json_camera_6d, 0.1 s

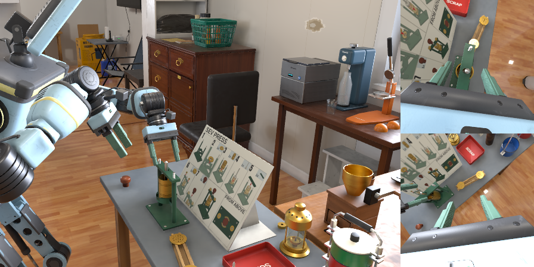R -208 39 1049, 48 82 30, -1 35 -94, 60. L -115 90 1301, 24 96 -17, -88 14 -45, 70. Base. Camera 765, 2 -93 -35
{"right": {"position": [-0.208, 0.039, 1.049], "rotation": [0.877, -0.449, -0.172, -0.007, 0.347, -0.938], "gripper": 0.060}, "left": {"position": [-0.115, 0.090, 1.301], "rotation": [0.405, -0.256, -0.877, -0.882, 0.142, -0.449], "gripper": 0.070}, "base": [0.000, 0.000, 0.000]}

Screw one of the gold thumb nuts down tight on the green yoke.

{"right": {"position": [-0.209, 0.039, 1.045], "rotation": [0.878, -0.443, -0.180, -0.016, 0.349, -0.937], "gripper": 0.060}, "left": {"position": [-0.115, 0.058, 1.294], "rotation": [0.412, -0.257, -0.874, -0.878, 0.144, -0.456], "gripper": 0.070}, "base": [0.000, 0.000, 0.000]}
